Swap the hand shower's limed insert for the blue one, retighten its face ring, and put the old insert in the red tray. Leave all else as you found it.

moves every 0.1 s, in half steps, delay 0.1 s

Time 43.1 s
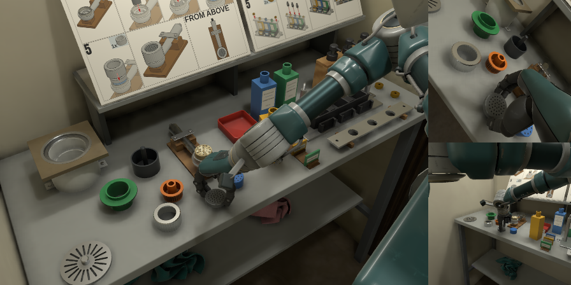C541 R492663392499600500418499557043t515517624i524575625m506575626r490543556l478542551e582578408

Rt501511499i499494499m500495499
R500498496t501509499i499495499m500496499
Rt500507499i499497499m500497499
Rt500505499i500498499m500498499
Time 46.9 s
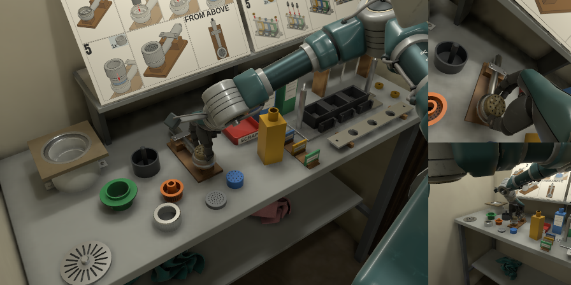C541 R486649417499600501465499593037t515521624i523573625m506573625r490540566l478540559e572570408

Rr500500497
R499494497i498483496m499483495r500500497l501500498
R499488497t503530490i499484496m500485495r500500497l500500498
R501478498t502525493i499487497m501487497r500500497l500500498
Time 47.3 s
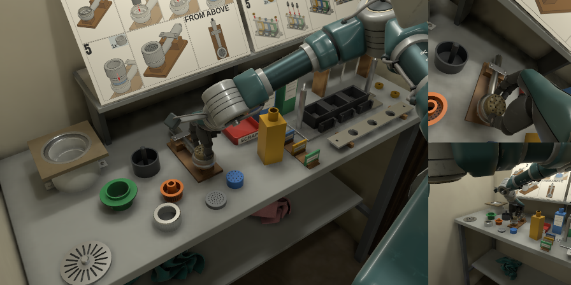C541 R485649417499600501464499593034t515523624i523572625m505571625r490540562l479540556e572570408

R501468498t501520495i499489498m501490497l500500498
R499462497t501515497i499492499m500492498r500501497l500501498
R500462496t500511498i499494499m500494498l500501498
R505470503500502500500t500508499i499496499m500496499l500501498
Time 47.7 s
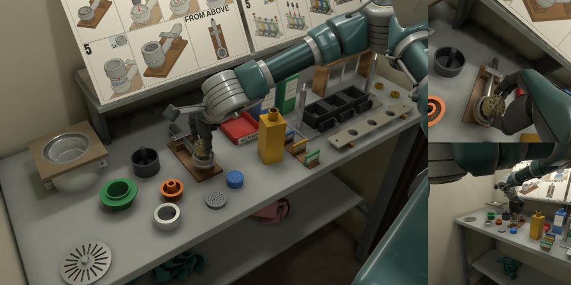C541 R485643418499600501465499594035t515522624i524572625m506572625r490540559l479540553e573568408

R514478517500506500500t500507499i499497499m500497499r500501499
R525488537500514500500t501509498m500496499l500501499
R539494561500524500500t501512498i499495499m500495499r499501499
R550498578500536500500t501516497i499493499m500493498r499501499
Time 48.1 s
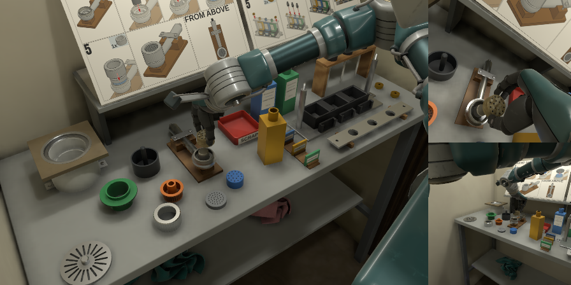C541 R488639421499600501469499595036t515521624i524572625m506572625r490541557l478541551e576566408

R557500587501544498500t502519496i499491498m500491497r500502499e519502499
R557506587501548498500e512504500
R555514586501548498500t501517496e504506500
R550528574500542500500t501516496i499492498
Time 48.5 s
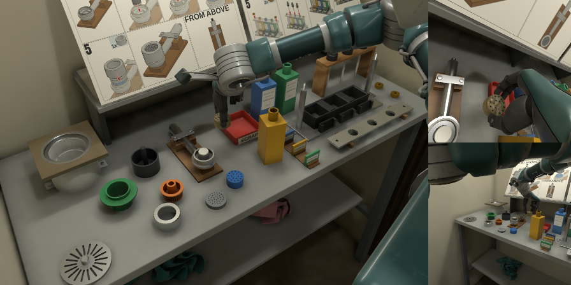C541 R499639439499600501497499600035t515522624i524572625m506572625r490543556l478542551e581567408

R538542555500532500500t501515497m500492498
R523546533501522498500
R510540515503514499500
R503526502
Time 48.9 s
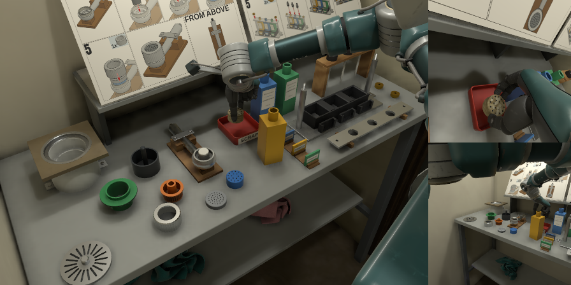C541 R507647451500600500521500598035t515522624i524572625m506571625r490543556l478542551e580571408

R502512497
R500502496500500500500
R499498497t501514497i499493499m500493498
hold
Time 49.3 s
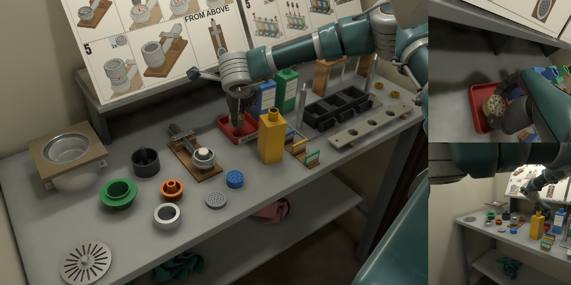C541 R508651452500600501523499597035t515522624i524571625m506571625r490543556l478542551e578572408

R501500498
R503518502
R504538505
R503546504
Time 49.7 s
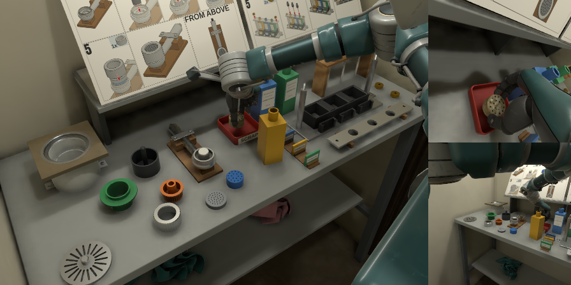C541 R508652452500600501523499597035t515522624i524572625m506571625r490543556l478542551e578573408

R502538501t501513497i499494498m500494498
R501522498
Ri499494499
Rt501517496i499492499m500493498
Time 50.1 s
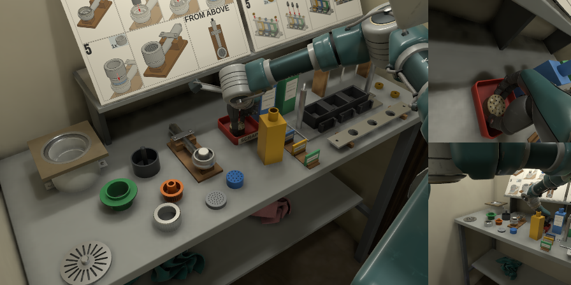C541 R508660453500600501523499597035t515521624i524571625m506571625r490543556l478542551e576576409

Rt502522494i499490498m500490497
Ri499489498
Rt501511498i499495499m500495499
R499498497t500499500i499500500m499500500
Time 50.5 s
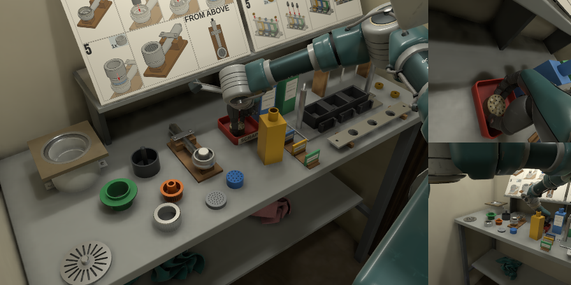C541 R508660453500600501523499597034t515522624i524571625m506571625r490543556l478542551e576576409

Rt500499500i500501500m500501500
Rt500498500i500502500m500502500
Rt500498500i500502500m501502500
Rt500498500i500503500m500503500
R502484497t500497500m500503500
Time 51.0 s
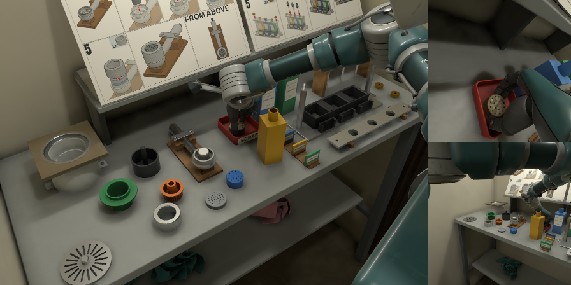C541 R508660453500600501523499597041t515519624i524574625m507574625r490543556l478542551e576576409

R502460497i500502500m500503500r500500503l500499501
R499430490r500498506l501498505
R497406480500496500500i500501500r500496505l500499504
R496398461500494500500r500498505l501498504
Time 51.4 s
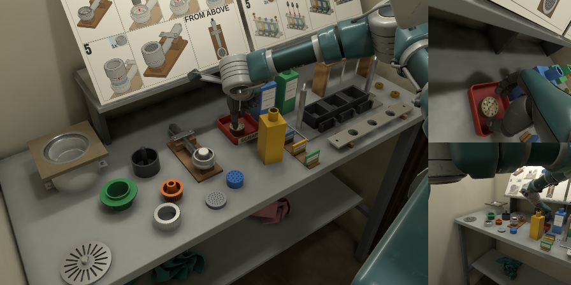C541 R508650452500600501523499597046t515516624i524576625m506577625r490542560l478540554e578573409

R495408435500494500500r499500503l501498503e522456494
R493432409500492500500r500501503l501499503e515466494
R490456391501492498500r500500502
R489480384499492497500r500500502l500500501
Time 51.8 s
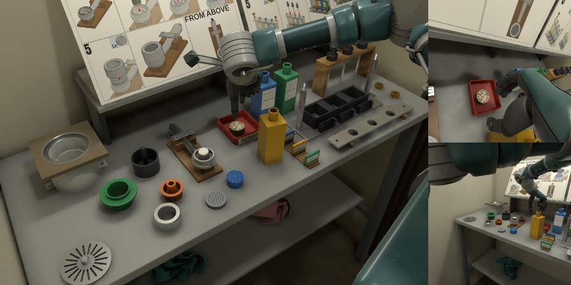C541 R507635441499600501519499598046t515516624i524577625m506577625r490541564l479538558e583565407

R490500382498492499500r500499501l500500501
R490522387498490499500
R492548395498492499500
R494568416498494499500
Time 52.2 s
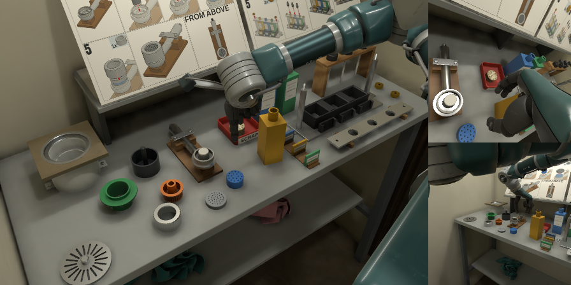C541 R505635416499600501512499599046t515516624i524577625m506577625r490540566l479539559e581564407

R494578444500494500500
R497572469
R501556487500498500500
R501534494e488510500
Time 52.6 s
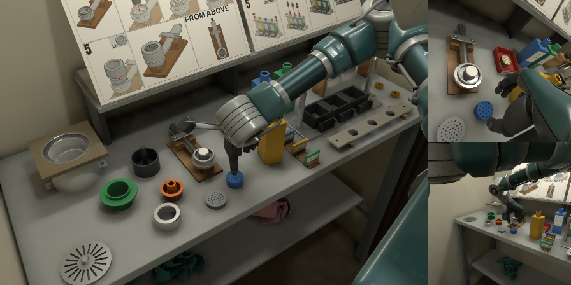C541 R504650406500600501509499600046t515516624i524577625m506577625r490540566l479539559e574570408

R499514497e496502500
hold
hold
R501498498
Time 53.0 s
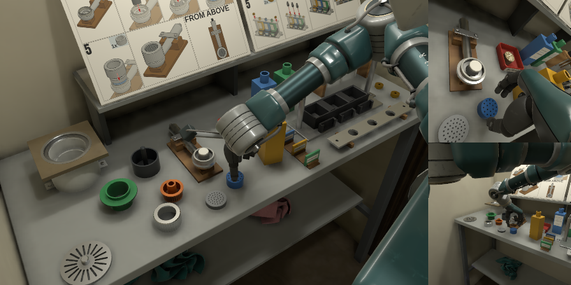C541 R504653406500600501509499600046t515516624i524577625m506577625r490540566l479539559e572572408

R501502498t500497500i500503500m500503500
R501516498t500495500i500506500m500505500
R501528498t500495500m500505500
R501534498
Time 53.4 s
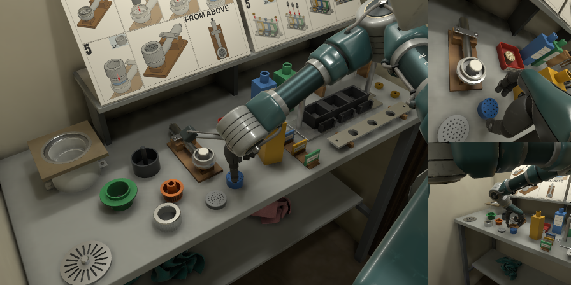C541 R504655406500600501509499600053t515513624i524581625m507581625r490540566l479539559e572572408

R498530499
R499518497
R500508496
hold
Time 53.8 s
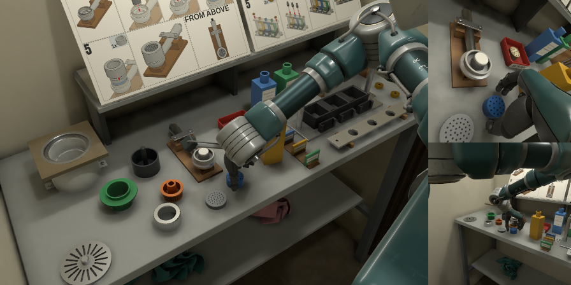C541 R504660406500600501509499600057t515511624i524583625m507583625r490540566l479539559e571576409

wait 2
Rt500507500i500494500m500494500
Rt500512500i500489500m500489500
Rt500502500i500499500m500498500
Rt501510499i500496500m500496499r500500499
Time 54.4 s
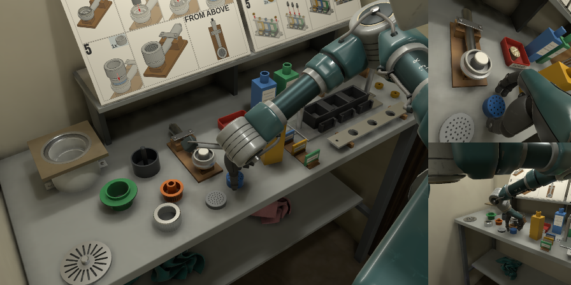C541 R504660406500600501509499600046t515517624i524577625m507577625r490540566l479539559e571576409

Rt500501500m500497500r500500501
Rt500503500i500495500m500495500
Ri500499500m500499500
Rt501517496i499494499m500495498r500501498l500501499
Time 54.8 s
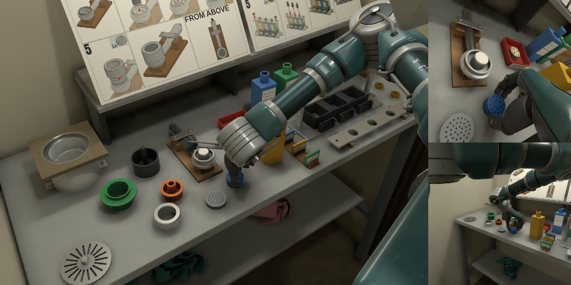C541 R504660406500600501509499600038t515520624i524574625m507573625r490540566l479539559e571576409

Rt503530491i499487497m499489496r500500497l501500497
Rt504535487i498483495m499484494r500500497l501500497
R501488498500498500500t503532489i498483496r500500497l501500497
R499470497i498482496m500483495r500500497
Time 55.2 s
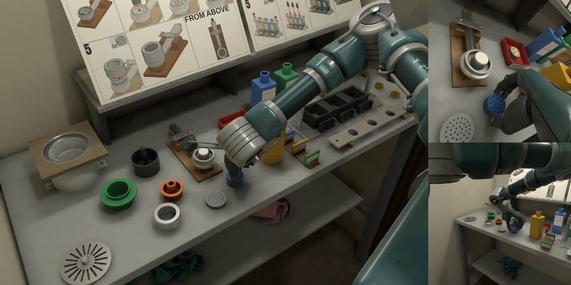C541 R504660406500600501509499600034t516524624i524573625m506573625r490540564l479539557e571576409

R497444498500490500500t502529490i498483496m500485495r500500497l500500498
R493424501500480500500t502526492i498486497m500487496r500500497l500500498
R481412510500468500500t502521494i498489498m500490497l500500498
R466414520500460500500t501517496i498491498m500492498r500501497l500501498
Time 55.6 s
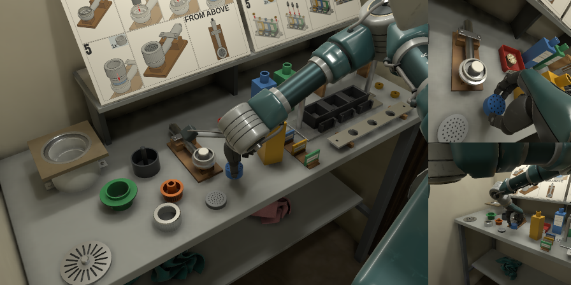C541 R503653406500600501504499600034t515524624i524573625m506572625r490540561l479539554e575571408

R447432530500456500500t501515496i499492498m500493498e521462496
R433456538499458502500t501513497i499493498m500494498l500501499
R434486536500464500500i499493499r499501499l500501499
R447512530502472501500t501517496i499491499m500492498
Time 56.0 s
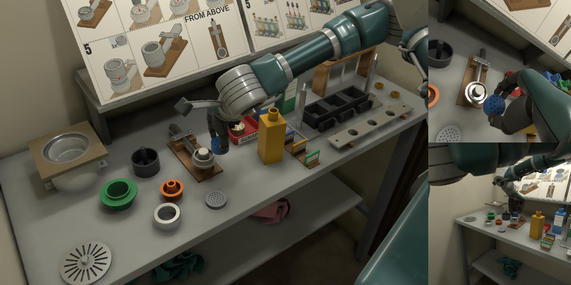C541 R494637413500600500473500596035t515523624i524573625m506573625r491541558l479540552e578564407

R467528518502480501500t501522494i499488498m500489497r499501499l500501499
R484532507499488502500t502523494r500501499
R496524500499494502500t502522494
R500514496t501520495i498489498m500490498r500501499
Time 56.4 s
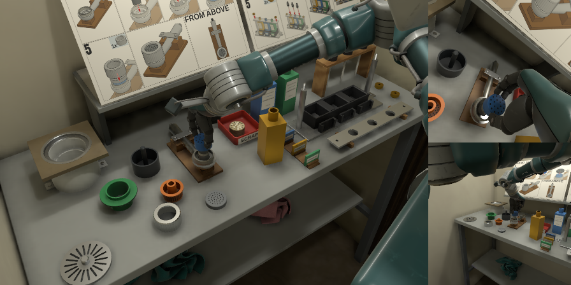C541 R486641418500600500459500591034t515524624i524573625m506573625r490542556l478541551e575566408

R500504496502500501500t501518496i498490498m500491498
Rt501517496i498491498
Rt501516496m501492497
R501498498t501515497i499492499m501493498
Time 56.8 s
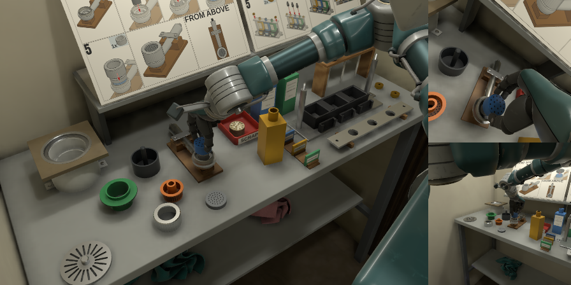C541 R486643417499600500458499591035t515523624i524573625m506573625r490543556l478542551e575567408

Rt501514497
hold
Rt501514497i499493498m500494498
R500502496t501512497i499494498
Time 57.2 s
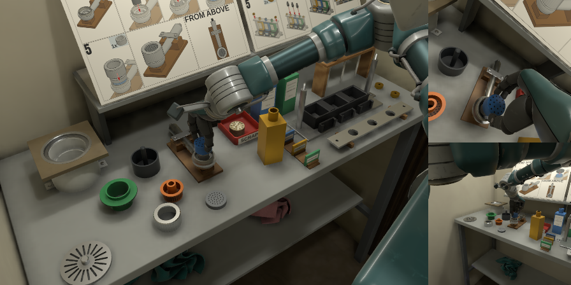C541 R486643418499600500458499591035t515523624i524573626m507573625r490543556l478542551e575567408

R500510496m500495499
R500518496t501514497i499493499m500494498
R500522496t502520495i499490498m499491497
R500520496t502524494i498488498m499489497
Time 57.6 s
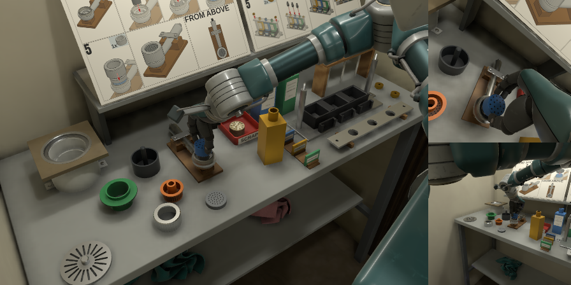C541 R486645417499600501458499591035t515523624i524573625m507573625r490543556l478542551e574568408

R499518497
R499514497t502522494
Rt502520495i499489498m501490497
Rt502518495i499491498m501492497
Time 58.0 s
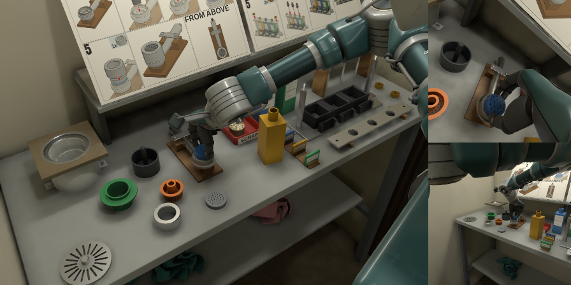C541 R486649417500600500458499591034t515523624i523573626m506573625r490543556l478542551e573570408

R501500498t501516496i499492498m500493498
Rt501514496
Rt501514497i499493499
Rt501516496i499492499
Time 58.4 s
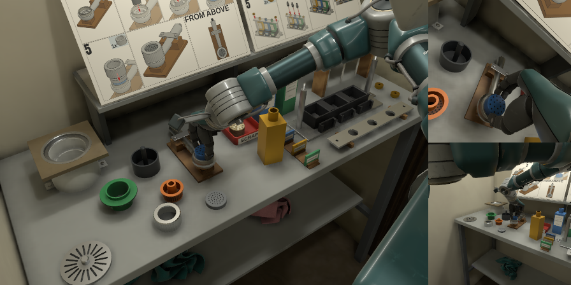C541 R486649417499600501458499591035t515523624i524573625m506572625r490543556l478542551e574570408

Rt501509498i499496499m500497499
R499498497t500500501i500500499m501500500
Rt500499500i500501500m500501500
Rt500499500i500502500m500502500
Rt500499499i500502500m500502500
Rt500498500i500503500m500503500
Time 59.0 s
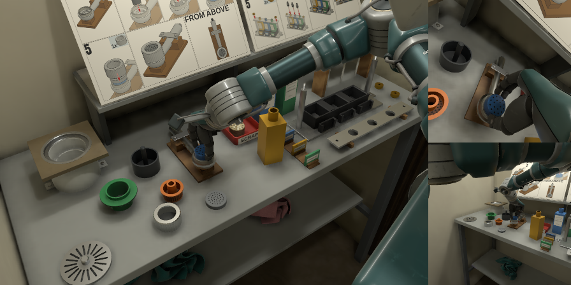C541 R486649417499600501458499591039t515520624i524574625m506574625r490543556l478542551e573570408

R502486497t500491500i500508500m500508500r500500503l500499503
R502466497500498500500t500487500i500511500m500511500r500499504
R504450484500492500500t500490500i500508500r500498507l501498506
R507448463500484500500l500499504e523474497
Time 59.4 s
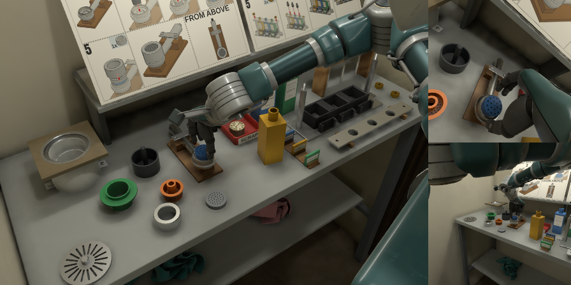C541 R486645417499600500457499590059t515510624i524584625m506584625r490542559l478541553e575569408

R514464437500474500500r500501503l500500503e533482498
R523488414500462500500r500500502l500500502e538492498
R525520406500456500500r500500502
R523546414500454500500
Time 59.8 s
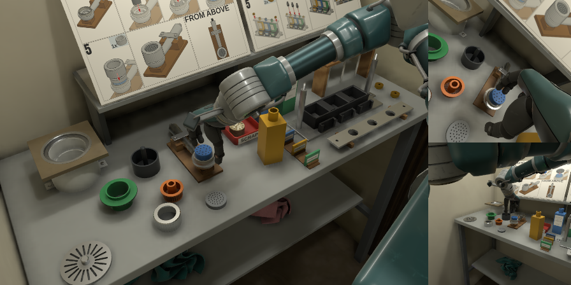C541 R489639404499600501439499579064t515507624i524586625m506586625r490541564l478540558e580565408

R516566434500460500500r500499501l501500501
R511570460500468500500r500499501
R505564478500478500500
R503548490497488501500l500500501
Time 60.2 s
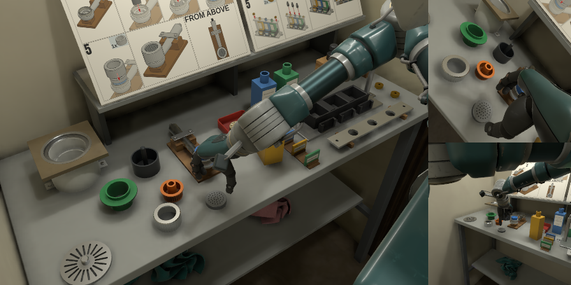C541 R492652393500600501421499561064t515507624i524586625m506586625r490540566l479539559e583571408

R500530496499494502500
hold
hold
hold
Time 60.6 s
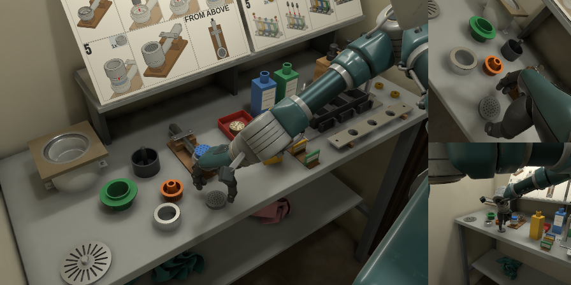C541 R492658392499600500418499558064t515507624i524586625m506586625r490540566l479539560e583575408

R499512497
R499524497
R499530497e490510501
R500524496
R500514496
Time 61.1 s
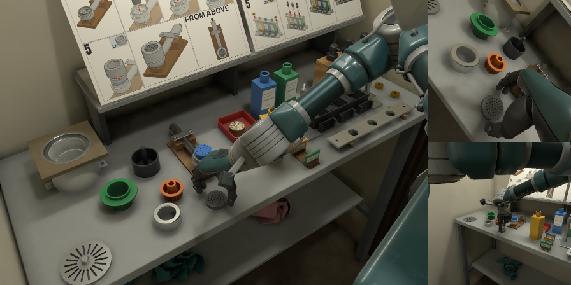C541 R492662392499600500418499558064t515507624i524586625m506586625r490540566l479539560e581576408

hold
R501500498
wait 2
R499500497
R499502497
hold
R501502498
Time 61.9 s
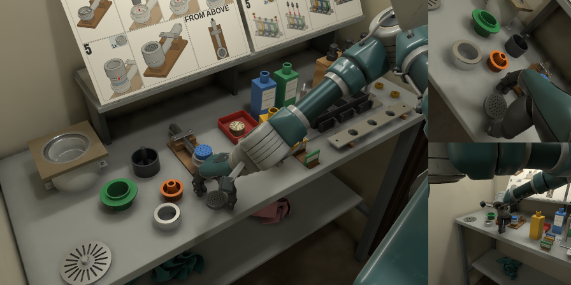C541 R492664392499600500418499558064t515507624i524586625m506586625r490540566l479539560e581577409

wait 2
Rt500506500i500494500m500495500
Rt500512500i500488500m500489500
Rt500508500i500496500m500496500
Rt501523497i499491499m500491498r500501498l500500498
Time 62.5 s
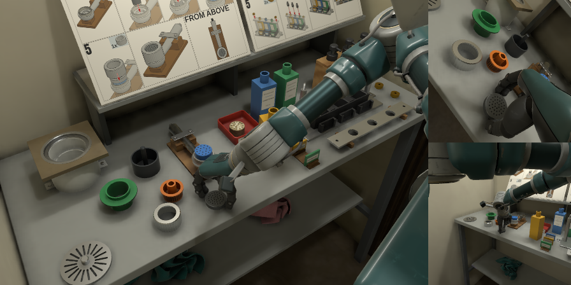C541 R492664392499600500418499558051t515512624i524578625m506579625r490540566l479539560e581577409

Rt503536491i498485497m500485496r500500497
Rt503536489i498482496m500483495r500500497l501500497
Rt503534489i498480496m500482495r500500497
Rt503533490m500483496r500500497l501501498
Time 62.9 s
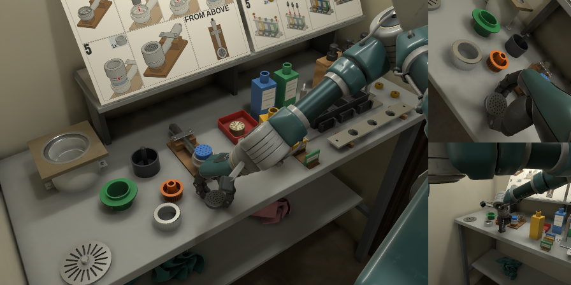C541 R492664392499600500418499558042t515520624i524577625m506577624r490540563l479539557e581577409

R499492497t502529492i499483497m500485497r500500497l501500498
R501472498t502524494i499487498m500488498r500500497l500500498
R499446502t501518496i499490499m500492498l500500498
R498422508500498500500t501512498i498493499m500494499r500501497l500500498
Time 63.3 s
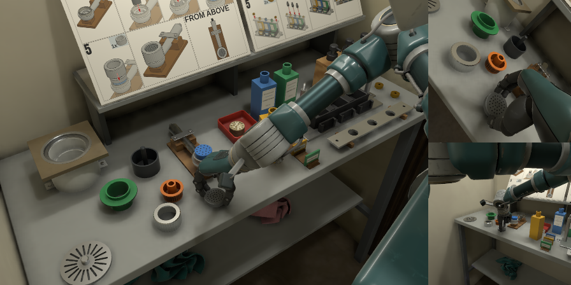C541 R492660392499600500418499558042t515519624i525576625m506576625r490540559l479540554e581576408

R492416523500496500500t501508499i499495499m500495499l500501498
R486420545500494500500t501506499i499496499m500497499l500501498
R482438565500494500500r499501499e516462493
R479458580500496500500t500511498i499494499m500495499r499502499l500501499
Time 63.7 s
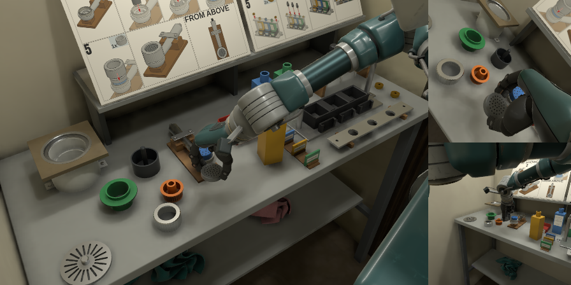C541 R491646397499600500417499556044t515518624i524576625m506576625r490541557l479541552e586568407

R479478580500496500500t501517497i499491499m500493498
R480494569t501523495i499488498m500490497
R486506550t502523495
R492518527m500489498
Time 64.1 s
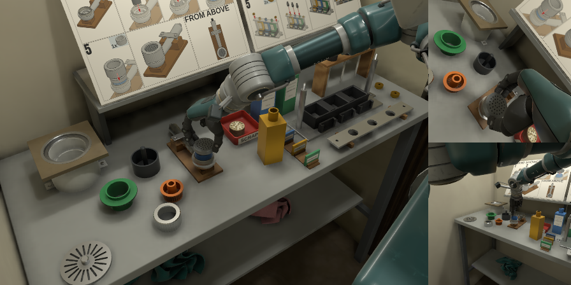C541 R486641415499600500415500553043t515518624i524576625m506576625r490543556l478542551e586564407

R497518510502498501500t502521496m500490498
R500510500t502520496
Rt502519496i498490498m500491497
Rt502517497i498491499m500492498
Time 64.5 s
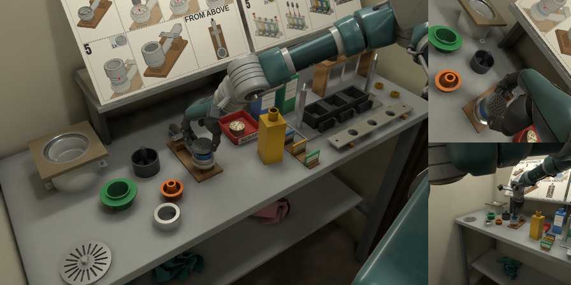C541 R486644417499600500415499552042t515518624i524576625m506576625r490543556l478542551e585566407

Rt501515497m500493498
Ri499492499
hold
R499500497t501514498m500494499
R501506498
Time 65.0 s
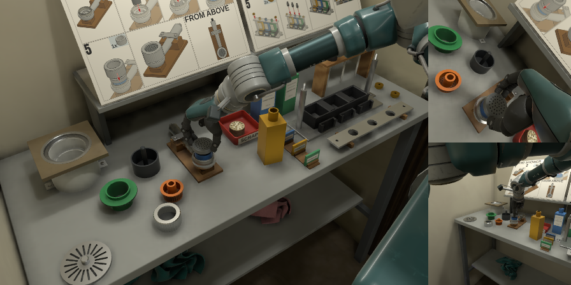C541 R486644417499600500415499553043t515518624i524576625m506576625r490543556l478542551e585566407

R501514498
R501518498
R499516497
R499510497
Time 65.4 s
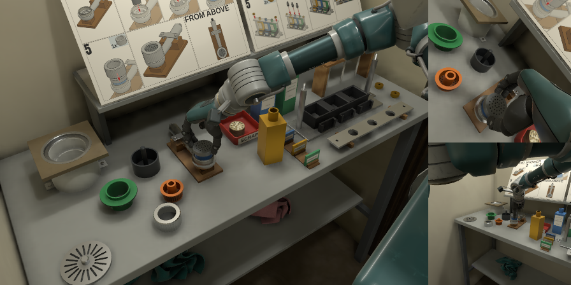C541 R486646418499600500415499553043t515518624i524576625m506576625r490543556l478542551e585567407

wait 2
Rt500511498i499494499m500495499
R500498496t500504500i500498500m500498500
Rt500499500i500501500m500501500
Rt500499500i500501500m500501500
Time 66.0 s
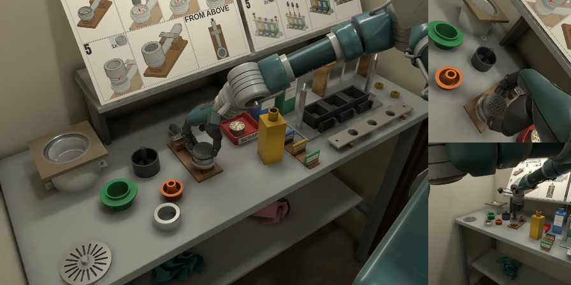C541 R486648418499600500415499553044t515517625i524576626m506576625r490543556l478542551e584567408

R501498498t500499500i500502500m500502500
R501496498t500498500i500502500m500503500
R499482497t500494500i500505500m500506500r500499501l500499501
R498470492t500489500i500510500m500510500r500499504l500500503
R489474475500498500500t500488500i500512500m500512500l500499504e488480498
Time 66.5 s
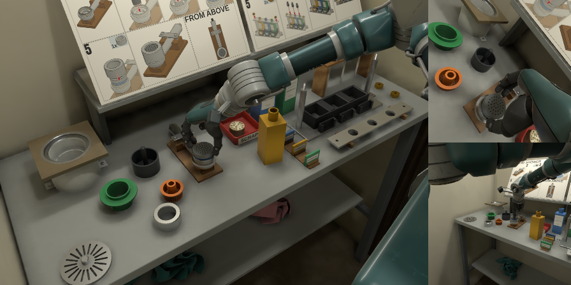C541 R486646418499600500415499553054t515512625i524581626m506582625r490542557l478541552e585567408

R478488453500494500500m500508500r500499507e475486500
R464498429501490498500l501497504
R456500411501486498500r500499505l501498503
R453500403500482500500r500500502l501499503
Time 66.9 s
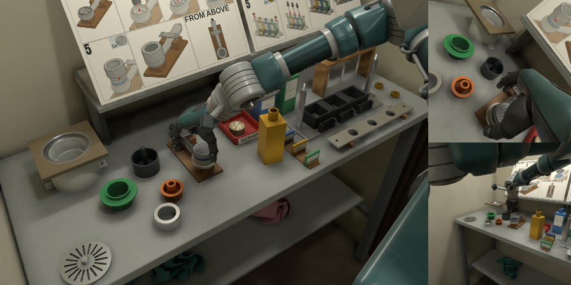C541 R480643408499600500413499549075t515502625i524591626m506591625r490540564l478539557e581564407

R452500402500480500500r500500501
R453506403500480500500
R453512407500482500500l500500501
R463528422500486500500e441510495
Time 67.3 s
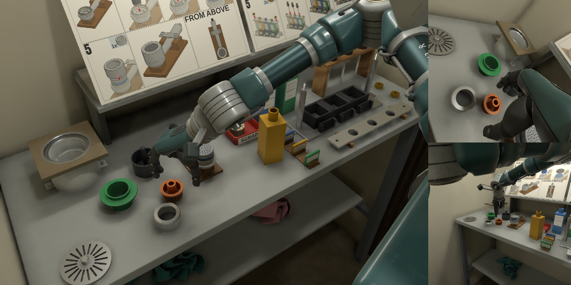C541 R471644388499600500407499536075t515502625i524591626m506591625r490540566l479539559e568564407

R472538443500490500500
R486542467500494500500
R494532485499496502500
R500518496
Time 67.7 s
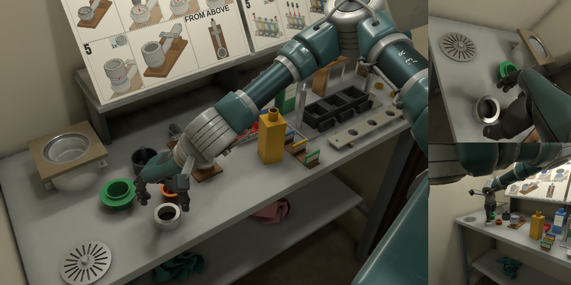C541 R466652378500600500405500530075t515502625i524591626m506592625r490540566l478539560e557568406

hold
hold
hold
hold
